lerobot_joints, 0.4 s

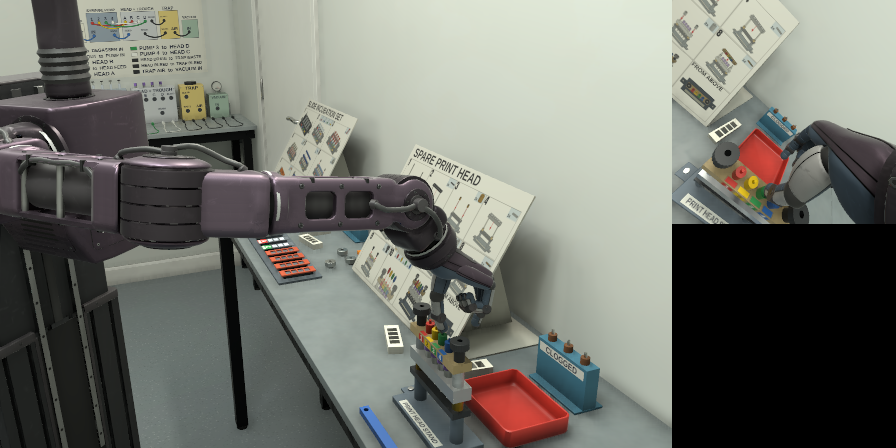R joints 93 10 -102 68 88 -45 15, 598 91 157, -1 -2 -100, 69 72 -2, 22, tips 12 16 104, 12 64 105, 5 36 62, -8 33 55, -18 33 50. Torso joints 719. Base. Camera 808 -657 559, -44 84 -33, 89 45 -3
{"j1.pos": 92.7, "j2.pos": 9.6, "j3.pos": -102.2, "j4.pos": 67.9, "j5.pos": 87.7, "j6.pos": -45.3, "j7.pos": 15.3, "grip.pos": 27, "thumb_x.pos": 12.4, "thumb_y.pos": 15.6, "thumb_z.pos": 104.3, "index_x.pos": 12.4, "index_y.pos": 63.5, "index_z.pos": 105.4, "middle_x.pos": 5.1, "middle_y.pos": 36.2, "middle_z.pos": 62.1, "ring_x.pos": -8.0, "ring_y.pos": 33.4, "ring_z.pos": 55.5, "little_x.pos": -18.3, "little_y.pos": 33.0, "little_z.pos": 49.6, "t1.pos": 719.1, "forward.pos": 0.0, "left.pos": 0.0, "turn_left.pos": 0.0}

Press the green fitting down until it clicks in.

{"j1.pos": 91.3, "j2.pos": 9.4, "j3.pos": -102.5, "j4.pos": 67.1, "j5.pos": 87.1, "j6.pos": -44.4, "j7.pos": 15.0, "grip.pos": 28, "thumb_x.pos": 12.9, "thumb_y.pos": 14.6, "thumb_z.pos": 104.6, "index_x.pos": 12.2, "index_y.pos": 63.2, "index_z.pos": 105.4, "middle_x.pos": 4.9, "middle_y.pos": 36.4, "middle_z.pos": 61.9, "ring_x.pos": -8.1, "ring_y.pos": 33.4, "ring_z.pos": 55.6, "little_x.pos": -18.0, "little_y.pos": 33.1, "little_z.pos": 49.1, "t1.pos": 718.6, "forward.pos": 0.0, "left.pos": -0.2, "turn_left.pos": 0.0}
